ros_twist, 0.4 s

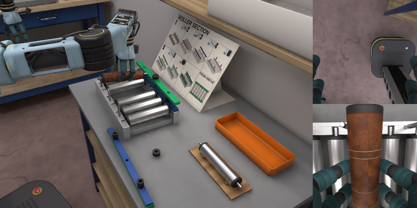R 517 -210 940, -12 5 -99, 33 94 1, 30, tips 18 -23 130, 19 24 131, -19 24 131, -19 -23 131. L 329 291 993, 0 0 -100, 0 -100 0, 112, tips 19 66 131, 19 -66 131, -19 -66 131, -19 66 131. Base. Camera -51 -958 1482, 57 57 -59, 70 -71 0

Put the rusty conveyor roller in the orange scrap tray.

right_twist: {linear: {x: -0.026, y: -0.047, z: 0.039}, angular: {x: -0.03, y: -0.03, z: -0.20}}
right_gripper: {position: 0.016}
right_thumb: {thumb_x: 0.000, thumb_y: -0.002, thumb_z: 0.003}
right_index: {index_x: 0.000, index_y: 0.000, index_z: 0.000}
right_middle: {middle_x: 0.000, middle_y: 0.000, middle_z: 0.000}
right_ring: {ring_x: 0.000, ring_y: 0.000, ring_z: 0.000}
left_twist: {linear: {x: 0.000, y: 0.000, z: 0.000}, angular: {x: 0.00, y: 0.00, z: 0.00}}
left_gripper: {position: 0.112}
left_thumb: {thumb_x: 0.000, thumb_y: 0.000, thumb_z: 0.000}
left_index: {index_x: 0.000, index_y: 0.000, index_z: 0.000}
left_middle: {middle_x: 0.000, middle_y: 0.000, middle_z: 0.000}
left_ring: {ring_x: 0.000, ring_y: 0.000, ring_z: 0.000}
cmd_vel: {linear: {x: 0.000, y: 0.000}, angular: {z: 0.000}}
